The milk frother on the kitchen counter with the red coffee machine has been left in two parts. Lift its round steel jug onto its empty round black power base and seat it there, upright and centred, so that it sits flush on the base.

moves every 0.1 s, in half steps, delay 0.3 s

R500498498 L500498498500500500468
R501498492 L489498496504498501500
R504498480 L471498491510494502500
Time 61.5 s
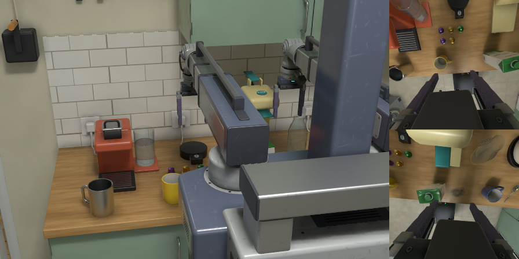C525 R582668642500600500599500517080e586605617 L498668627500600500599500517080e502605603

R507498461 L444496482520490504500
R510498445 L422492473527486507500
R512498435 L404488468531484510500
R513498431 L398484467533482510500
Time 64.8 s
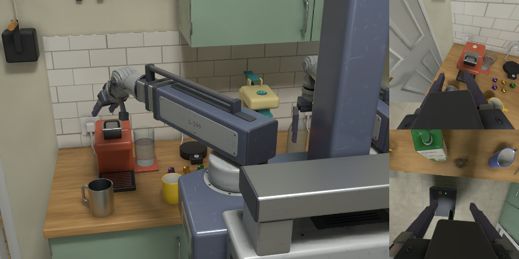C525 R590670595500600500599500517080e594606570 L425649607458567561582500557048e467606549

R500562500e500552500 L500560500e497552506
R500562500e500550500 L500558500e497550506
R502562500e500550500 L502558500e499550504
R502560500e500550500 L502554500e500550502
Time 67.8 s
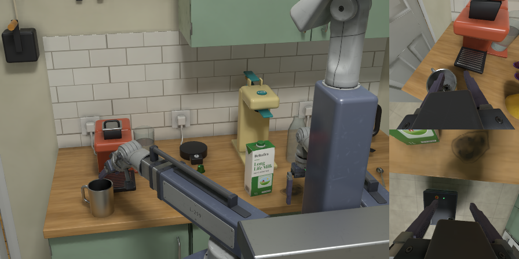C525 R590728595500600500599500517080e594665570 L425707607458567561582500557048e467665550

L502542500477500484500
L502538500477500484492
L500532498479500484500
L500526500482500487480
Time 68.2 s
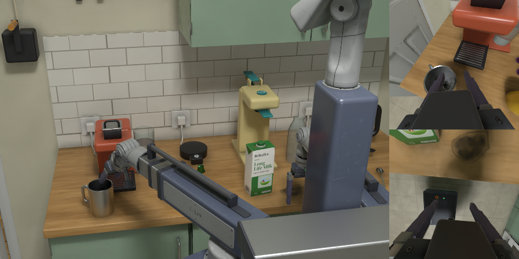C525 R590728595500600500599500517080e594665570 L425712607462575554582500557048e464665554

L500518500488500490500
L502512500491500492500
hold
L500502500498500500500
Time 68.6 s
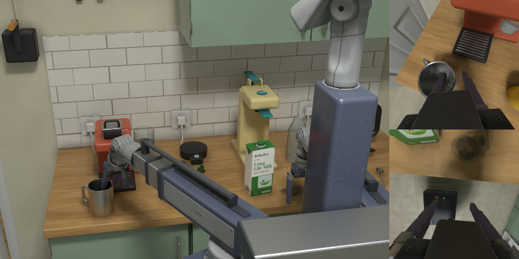C525 R590728595500600500599500517080e594665570 L425719607470586542582500557035e459665561

hold
L500500500500500500472
hold
hold
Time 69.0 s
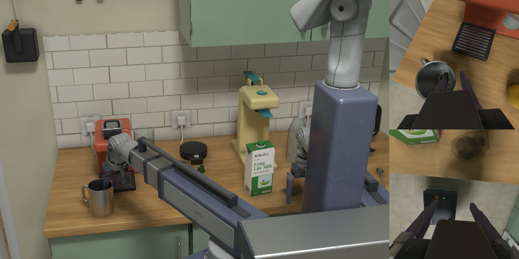C525 R590728595500600500599500517080e594665570 L425720607473588539582500557028e457665563

hold
hold
hold
L502498500
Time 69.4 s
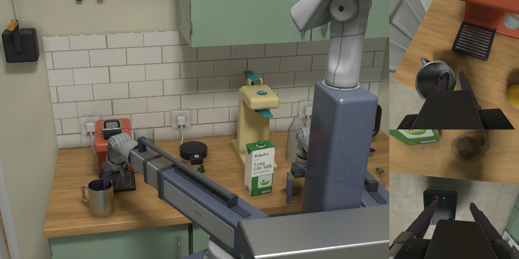C525 R590728595500600500599500517080e594665570 L425720607473588538582500557017e457665564

hold
hold
hold
R500496500 L502496500
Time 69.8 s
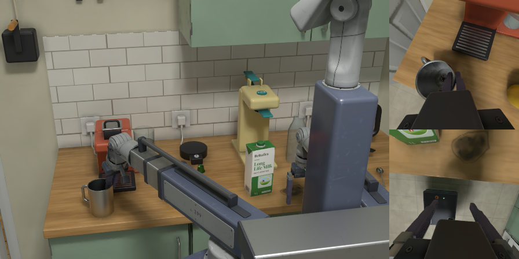C525 R590728595500600500599500517080e594665570 L425720607473588538582501557008e457665564

R500486500e500488500 L502484500e500488498
R500470500e500472500 L500468500e500472498
R502452500e500458500 L500450498e503458496
R502438498e500450500 L500436498e505450493
R502434498e500448500 L502432498e507448493
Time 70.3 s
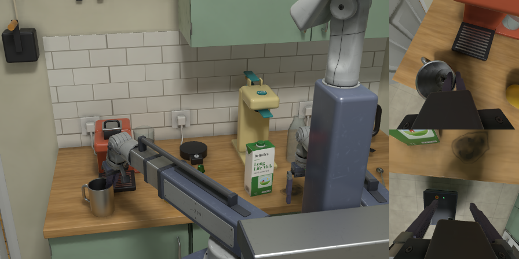C525 R590726595500600500599500517080e594664570 L425719607473588539582500557008e457664564

R500436500e500450500 L500436500e505450495
R500434500e500450500 L500436500e505450497
R500434500e500450500 L500436500496500499500e502450498
R502436500e500450500 L502438498e502450498
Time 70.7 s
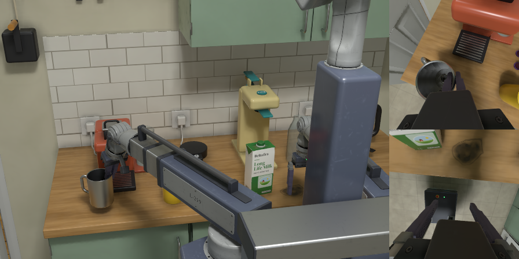C525 R590717595500600500599500517080e594655570 L425709607473587540582500557008e458655563

R502436500e500450500 L502440500e502450500
R502440500e500450500 L502444500e500450502
R500450498e500452500 L500454500e495452507
R500468498e500468500 L500468498e495468505
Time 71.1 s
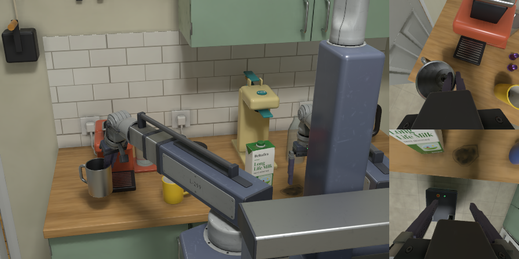C525 R590707595500600500599500517080e594645570 L425699607472587540582500557008e458645562

hold
R502500500
hold
hold
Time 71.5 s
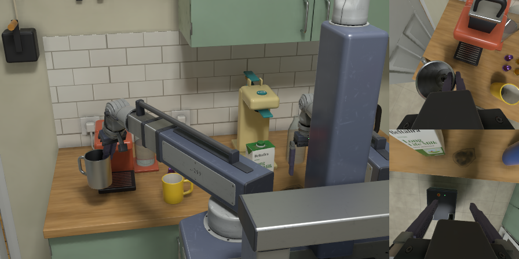C525 R590699595500600500599500517080e594636570 L425691607473588539582500557008e458636563

hold
L523498506500502500500
L546498513498506500500
L580498519498510500500
L601498525500512500500
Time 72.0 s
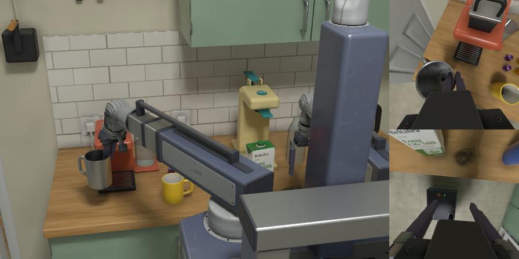C525 R590699595500600500599500517080e594636570 L425692607473588539582500557008e458636563

L615496527500514500500
L617496530500514500500
L614498531500514500500
L614498533500514500500
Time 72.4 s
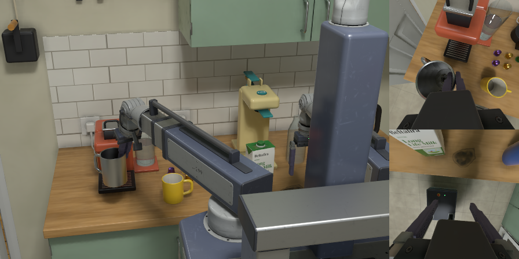C525 R590699595500600500599500517080e594636570 L441692611476588540586500552008e467636564

L610498541500514500500
L607498550500516500500
L598498563500516500500
L593498572500518500500
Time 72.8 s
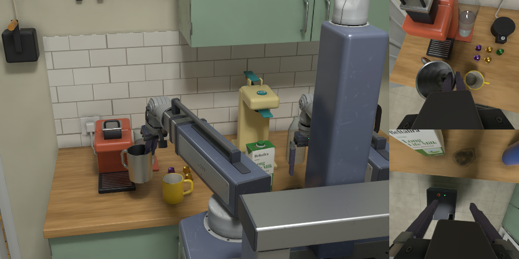C525 R590699595500600500599500517080e594636570 L465692617480588542590500543008e488636568

L582498584500516500500
L571498592500516500500
L557498600500516500500
L548498604500516500500
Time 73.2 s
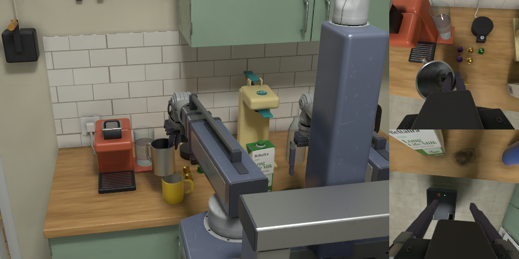C525 R590699595500600500599500517080e594636570 L482692628484588544594500534008e497636575

L537498608500516500500
L530496611500516500500
L524496612500514500500
L522496614500514500500
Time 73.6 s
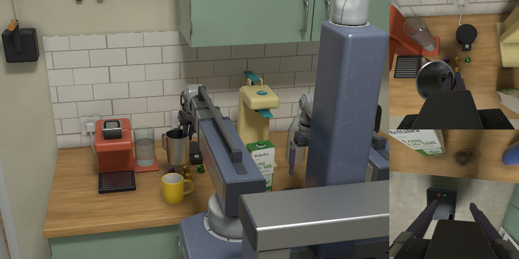C525 R590699595500600500599500517080e594636570 L493692647489589545597500524008e504636592

L522496614500514500500
L520496613500514502500
L520496611500514502500
L521496610500514500500
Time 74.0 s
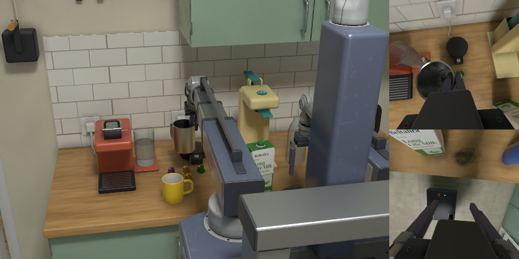C525 R590699595500600500599500517080e594636570 L498692669493589546599500514008e506636613

L520496601500512500500
L516496590500510500500
L513496574500510500500
L512494559502508500500
